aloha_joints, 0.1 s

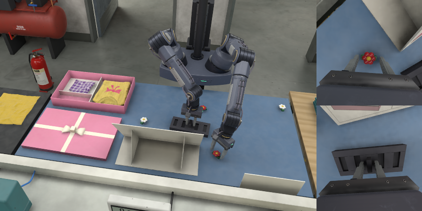R joints -11 65 18 84 -48 51 -117, 498 10 42, 0 1 -100, -11 -99 -1, 31. L joints -2 69 -9 57 -3 45 -44, 667 164 24, 16 -16 -97, -70 -72 0, 63. Torso joints 557. Base. Camera 1611 9 1213, -72 -12 -69, -17 99 0
[-0.041, 1.208, -0.164, 0.994, -0.049, 0.777, -0.772, 0.57, -0.189, 1.137, 0.321, 1.461, -0.835, 0.891, -2.035, 0.28, 0.557, 0.000, 0.000, 0.000]

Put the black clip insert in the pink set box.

[-0.040, 1.218, -0.163, 0.988, -0.049, 0.772, -0.771, 0.57, -0.189, 1.142, 0.318, 1.462, -0.839, 0.884, -2.033, 0.28, 0.557, 0.000, 0.000, 0.000]
